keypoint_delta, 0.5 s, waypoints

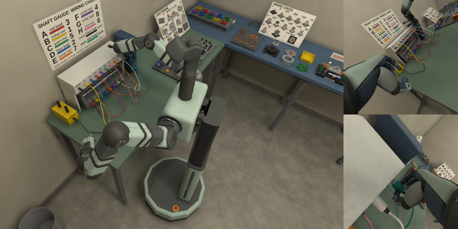R -227 1029 1297, -9 99 8, 45 -3 89, 7, tips 15 25 91, 15 50 92, 5 38 52, -8 37 46. L -292 1005 575, 10 91 40, 40 33 -85, 13, tips 14 -21 90, 14 -58 91, 5 -36 63, -8 -34 56. Base. Camera 2106, 7 79 62, 100 -8 0

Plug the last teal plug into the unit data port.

R493501497509499518503498506t501507497i501492496m500500500r500500500 L500500500t500501500i500500500m500500500r500500499 B500500500
